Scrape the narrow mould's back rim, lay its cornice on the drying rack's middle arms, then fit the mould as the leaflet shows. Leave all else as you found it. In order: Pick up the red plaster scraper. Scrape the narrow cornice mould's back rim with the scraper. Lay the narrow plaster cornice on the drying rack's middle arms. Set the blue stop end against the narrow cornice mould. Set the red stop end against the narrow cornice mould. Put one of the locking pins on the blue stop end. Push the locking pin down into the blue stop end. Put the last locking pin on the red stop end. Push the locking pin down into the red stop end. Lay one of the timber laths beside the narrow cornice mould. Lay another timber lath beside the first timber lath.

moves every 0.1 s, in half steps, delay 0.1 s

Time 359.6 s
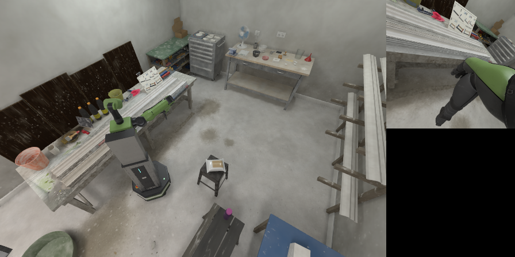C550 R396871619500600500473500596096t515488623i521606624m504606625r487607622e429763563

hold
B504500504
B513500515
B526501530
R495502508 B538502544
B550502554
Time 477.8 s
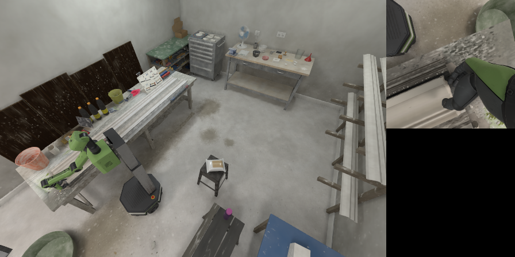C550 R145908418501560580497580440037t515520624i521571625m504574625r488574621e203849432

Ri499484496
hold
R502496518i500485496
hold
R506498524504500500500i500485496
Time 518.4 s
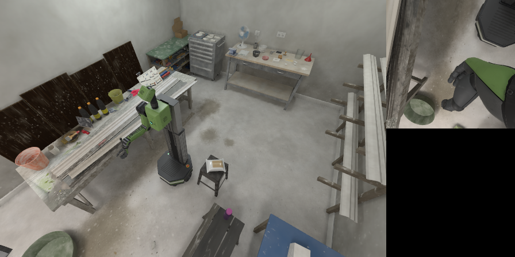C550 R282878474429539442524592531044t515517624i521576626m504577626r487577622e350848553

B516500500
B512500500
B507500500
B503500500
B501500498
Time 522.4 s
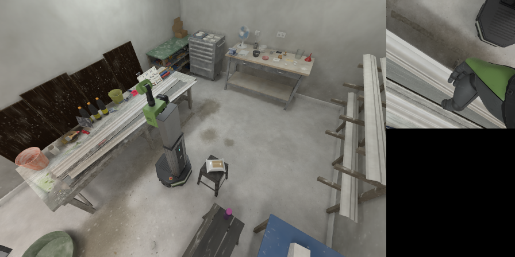C550 R336878645434539564534592480044t515517624i521576626m504577626r487577622e420848588

hold
hold
R505524490501498506500t500504500i500496500m500496500r500496500
R510550479501496514500t500505499m500498499
R516556473503494516500t501516497i500491498m500495499
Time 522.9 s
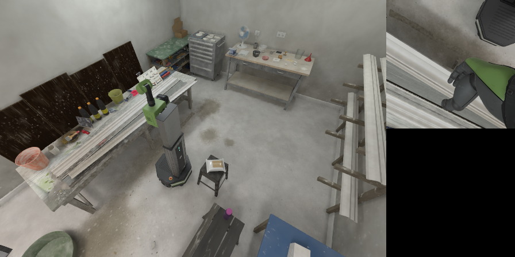C550 R337881644433536564531593480040t515519624i521574626m504575625r487575622e422848586

R516558471504494518500t500504500i500497500m500498500
R510576481506492520500t501511498i500493498m500495499
R504590496510490519500t499493502i500503501m500500501
R494580504511490515500
R491560509509494511500m500502501
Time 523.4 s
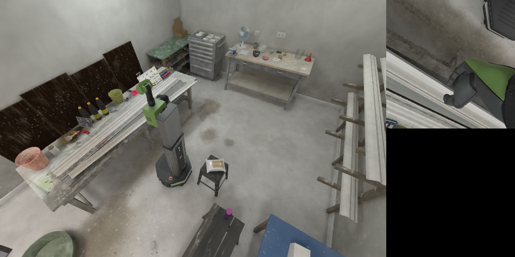C550 R339901640423520561516598487028t515527624i521569625m504571625r487573622e431847578

R492532505504496506500t500497500
R496510498
R500500498500500500500
R500500500
hold
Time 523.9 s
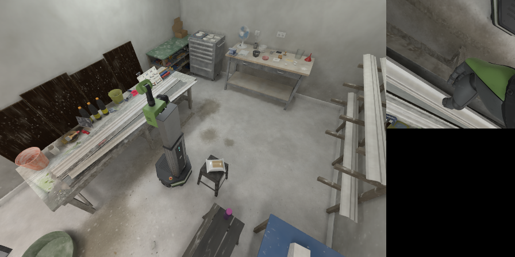C550 R338906641421515559512599491035t515522624i521572626m504572626r487573622e428848578

R496500502
R483502513500502500500
R468504527
R462506531500502500500
R462508529500502498500
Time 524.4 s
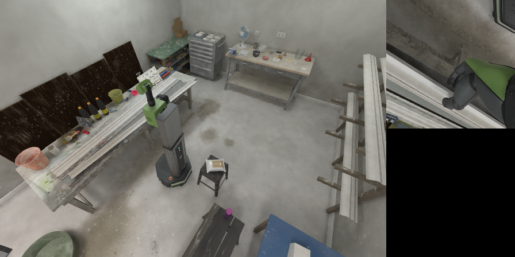C550 R333907645422515560511599491035t515522624i521572626m504572626r487573622e424848580

R466508527
R472506524500502500500
R476504520
R477502516
R483500511
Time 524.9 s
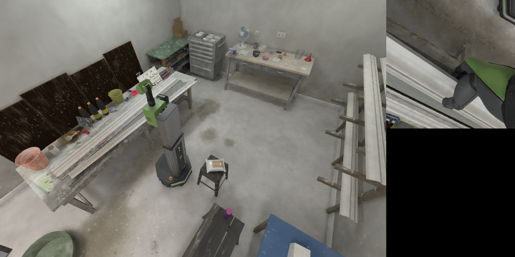C550 R325909652423515562512599491035t515522624i521572626m504572626r487573622e413848586

R489498509
R494500504
R498500502500500500500
R498500502
hold
Rt501507500i500493500r500493500
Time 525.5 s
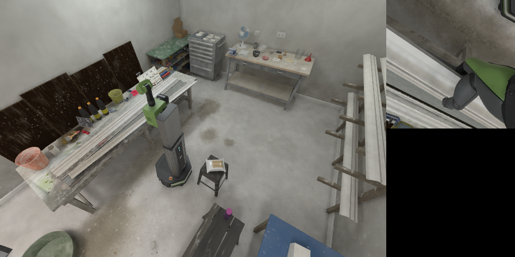C550 R323909653423515562512599491035t515522624i521572626m504571625r487573622e410848587

Rt502518499i500492500r500491500
Rt504527493m500499500
Rt504528491i500490499m500492501r501491499
Rt505525489i499488497r501489497
Rt503518492i499487496m500494500r501487496
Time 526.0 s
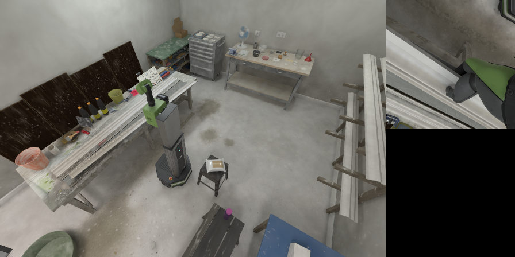C550 R323909653423516562512599490002t519549619i521566626m504567626r487566623e410848587

Rt504522487i499487496r501487495
R498496502t504525484i499486496
Rt504527480r502487495
Ri500486496m500495499
hold
Rm501494498
hold
R498498502
R500494504500500504500
R502488506502500506500
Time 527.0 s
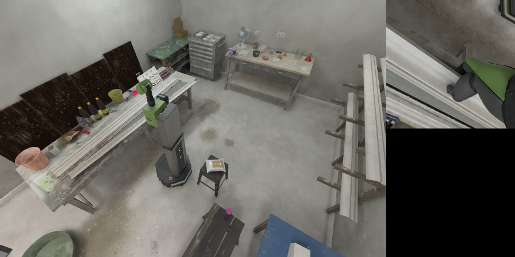C550 R323909653423516562513599491000t519552618i521567627m504567627r488567623e410848587

R502484506
R502480506502500506500
R502478504504500506500
R500476502504500506500
R496474500502500506500
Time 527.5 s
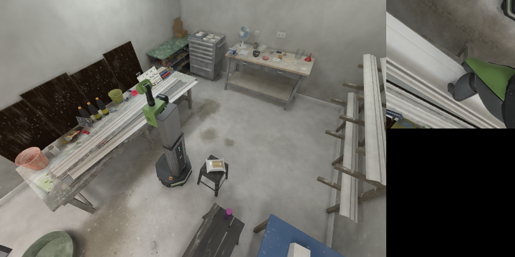C550 R324907655422513562511599493000t519557615i522569627m504569627r488570623e412848587

R494470499503500508500
R494466499
R492462495504498506500t503519484
R491466493502498506500t504520482
R495462492502500506500
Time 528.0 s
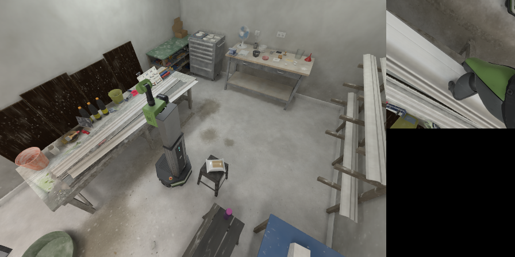C550 R324904656422509561508600495000t519561613i522573627m504572628r488573623e415848588

R497462492
R495466490501500506500
R495476488
hold
hold
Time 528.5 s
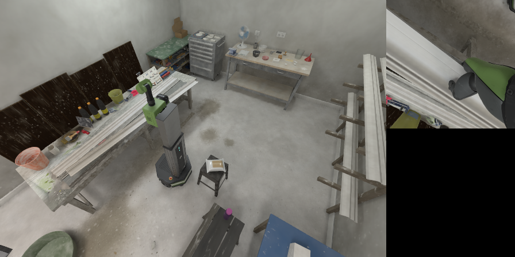C550 R325900656422507562506600496000t520562612i522574627m504573628r488574624e417848588

hold
R499480494504498506500
R502476498507496509500
R506472499509496509500
R506472496507496509500
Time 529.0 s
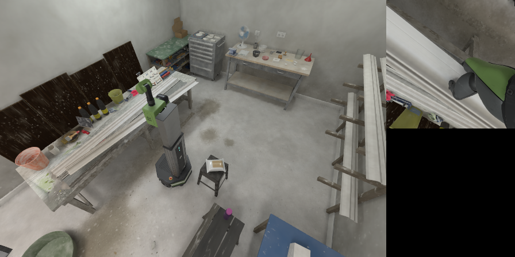C550 R325899658421502561503600500000t520562612i522574627m504573628r488574624e418848588

R503472494507496511500
R501472492509496511500
R503472492509494509500
R505472492509494509500
R503472492507494511500
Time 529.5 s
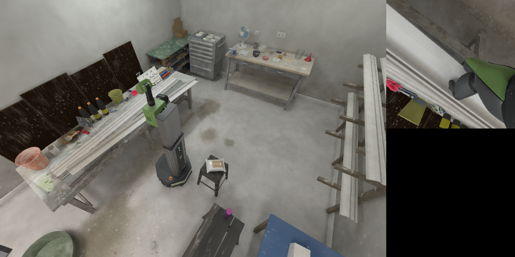C550 R328896660419492558495600507000t520563612i522575627m504573628r488573624e422847590

R501472488507494511500
R499472484507494511500
R497470484507494511500
R497468484507494513500
R499468486507494513500
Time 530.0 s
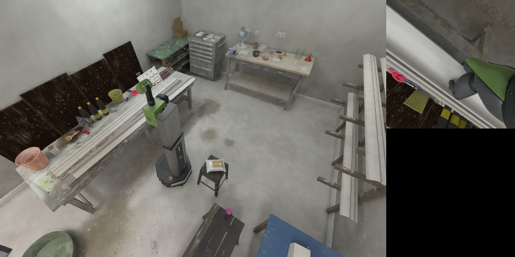C550 R329893660418482554487598513000t520563611i522575627m504573628r488573624e424846590

R499470486505494512500
R501470490505496512500
R501468490505496512500
R499468492507494511500
R499466492507494513500
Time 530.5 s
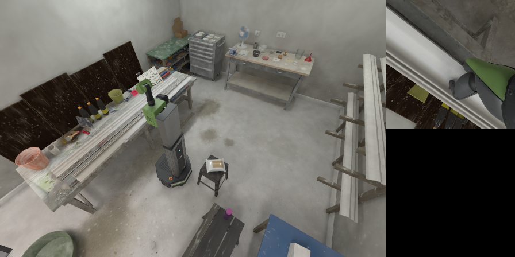C550 R330890658418472550478596517000t520563611i522575627m504573628r488573624e426846590

R499466492505496514500
R501466490505496514500
R501468490505496512500
R499472492505496508500
hold
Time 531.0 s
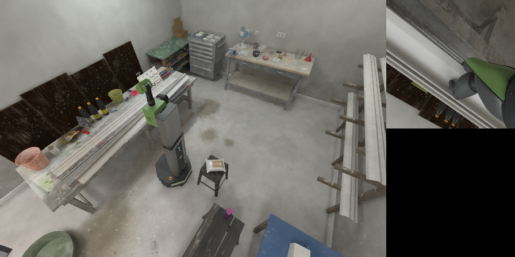C550 R331887657419462545469593521000t520563611i522575627m504573628r488573623e428846589

hold
hold
hold
hold
R494474497498500504500
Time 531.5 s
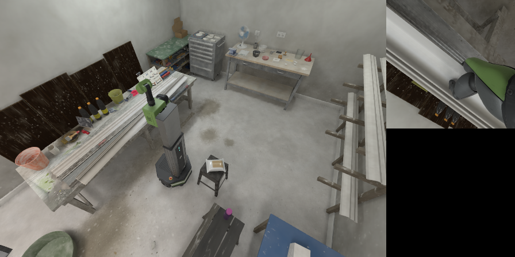C550 R331886657419462544468592522000t520563611i522575627m504573628r488572623e428846589

R494472497
R494470495
R494472495
hold
hold
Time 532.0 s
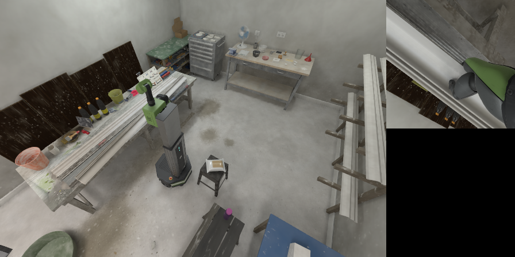C550 R330885656419462545468592521000t520563611i522576627m504573628r488572623e428846589

R498470498504498504500
R500462498506496503500
R502458500506496503500
R502458496506496503500
R503458494506496503500
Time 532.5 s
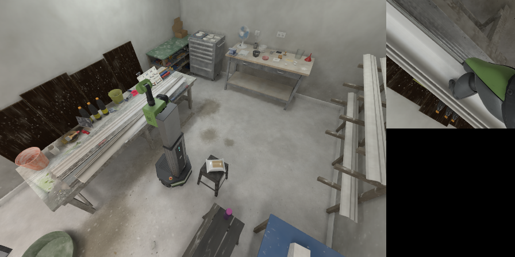C550 R331882657419460542467592523000t521563611i522576627m504573628r488571623e430845590

R503456492508494505500
R505456492508494505500
R505456492508494505500
R505456488506494505500
R501456486505494508500
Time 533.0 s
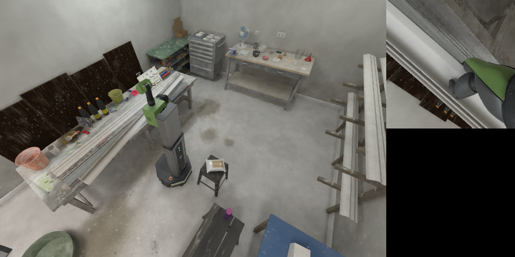C550 R332877657418457538465590527000t521564611i522576627m504573628r488571623e433844591

R501460484505496508500
R499460484505496508500
R497460484505496508500
R497460486503496510500
R497460486503496510500
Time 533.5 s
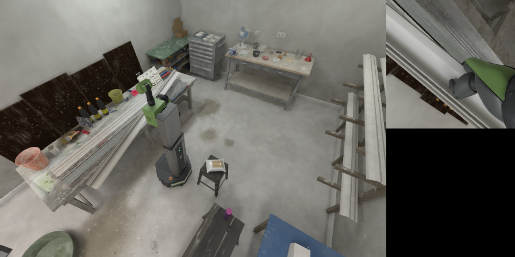C550 R333872654419452534460587528000t521564611i521577627m504573628r488570623e436843591

R497462486503496508500
R495462486503496508500
R495462484503496508500
R495462484503496510500
R495464486503496508500
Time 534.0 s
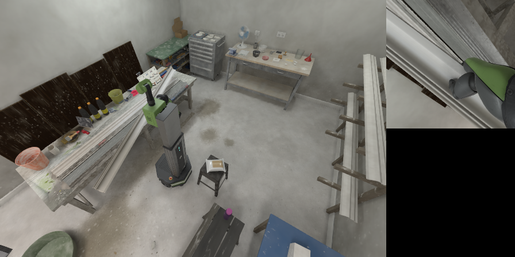C550 R334867651420448530455585528000t521564610i522577627m504573628r488570623e439843591

R495470488502498506500
R493476493
hold
hold
hold
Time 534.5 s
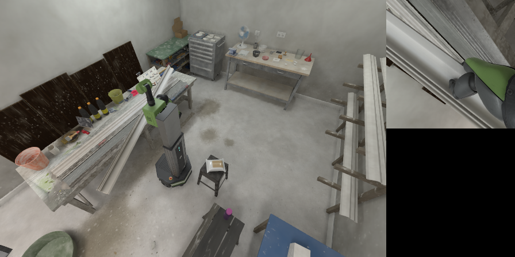C550 R334866650421446528453584528000t521564610i522577627m504573628r488570623e440842591

hold
R491478493
hold
R491480493
hold
hold
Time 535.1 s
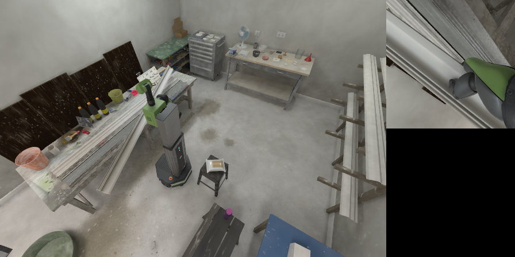C550 R334866650421446529453584528000t521564610i522577627m504573628r488570623e439842590

hold
Rr500504498
Rr499506498
Rr499506498
Rr499503498
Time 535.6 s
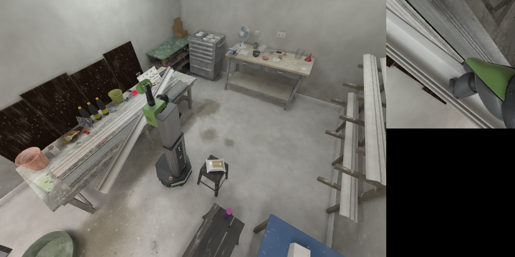C550 R333866650421446529453584528000t521566609i522579627m504574628r487575621e439843590

Rr500498500
Rr501496501
hold
R494478495504500504500
Rr500494500
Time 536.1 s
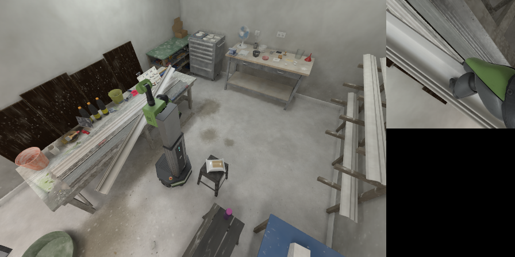C550 R334866650421446529453584528000t521566609i522579627m504575629r487575622e439843590

Rr501491500
Rr501490500
Rr501489498
Rr501486497
Rr501487497
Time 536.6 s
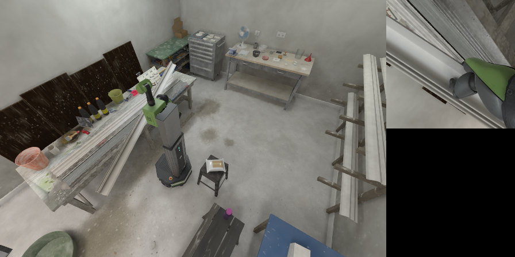C550 R333866649421445528453583529000t521566609i522578627m504575629r487575623e439843590

R494474497
R494460495e500482504
R496444494e500464502
R496428494e502454504
R498422494e507452507
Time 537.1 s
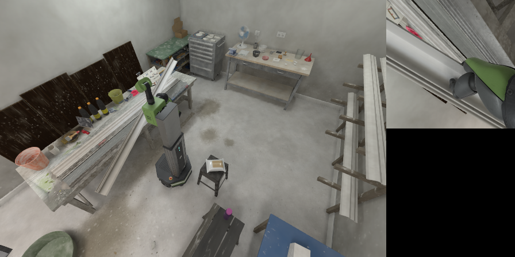C550 R333861650421445528453583529000t520566609i522578627m504575629r487576623e439839590

R498422494498500504500e509452507
R498428494e506454505
R499432494e504454506
R499438494e502456504
R499452494e498466502
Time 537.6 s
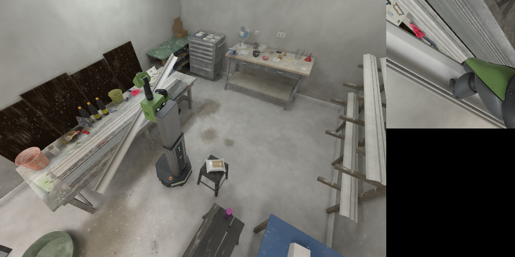C550 R333847650421445529453583529000t520566609i523578627m504576629r487576623e439826590

hold
hold
hold
hold
R498476494
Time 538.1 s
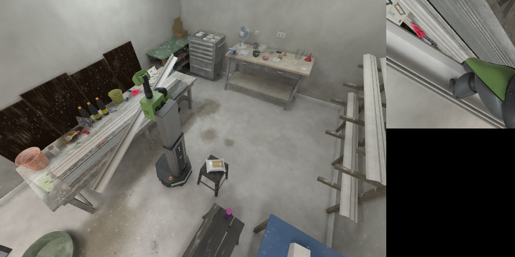C550 R333845650421445529453583528000t520566609i522578627m504575629r487576623e439822590

R498476494
R496474494
R495472492
R493468491
R491466489
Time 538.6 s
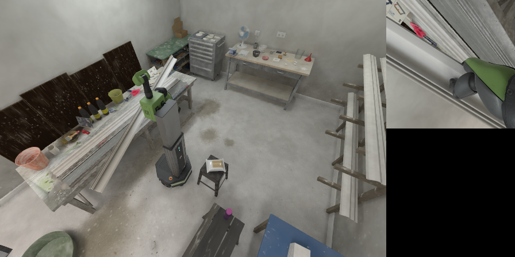C550 R333844650421446529453583528000t521566609i522578627m504575629r487575623e439822590

R489462487500498504500
R489458487
R487456485
R485454483500500504500
R484452481498500504500
